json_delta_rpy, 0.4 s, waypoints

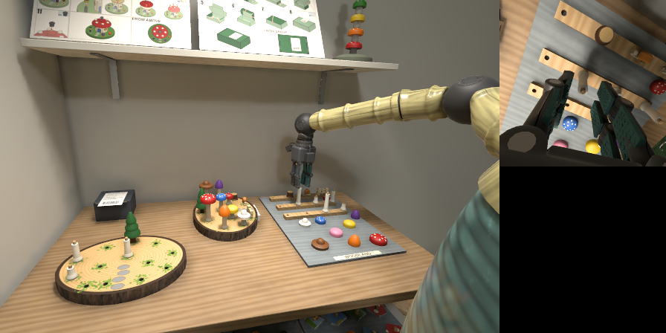R 902 -379 124, 0 0 -100, 0 -100 0, 36. Base. Camera 99 239 480, 86 -42 -29, -42 -90 4

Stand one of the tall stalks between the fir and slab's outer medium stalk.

{"arm": {"position": {"x": 0.2, "y": 0.3, "z": -68.4}, "rotation": {"roll": 0.0, "pitch": -0.1, "yaw": 0.0}}, "base": {"forward": -0.1, "left": 0.0, "turn_left": 0.0}}
